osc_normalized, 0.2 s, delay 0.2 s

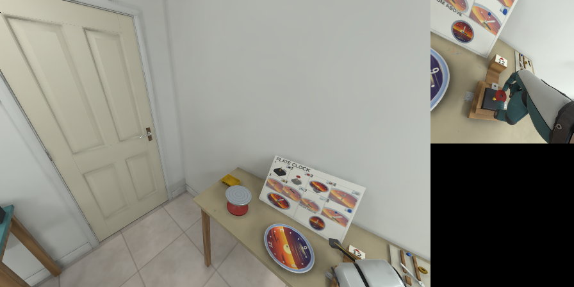R 426 -426 910, 0 0 -100, 67 -75 0, 15, tips 17 26 107, 17 67 108, 6 45 63, -10 43 56, -22 41 51. Base. Head 12 25. Camera 82 14 1571, 88 18 -43, 20 -98 0

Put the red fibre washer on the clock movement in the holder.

[0.001, -0.004, -0.034, 0.000, 0.000, 0.000, 1.00, 0.000, 0.000, 0.000, 0.000, 0.000, 0.000, 0.000, 0.000, 0.000, 0.000, 0.000, 0.000, 0.000, 0.000, 0.000, 0.000, 0.000, 0.000, 0.000, 0.000]
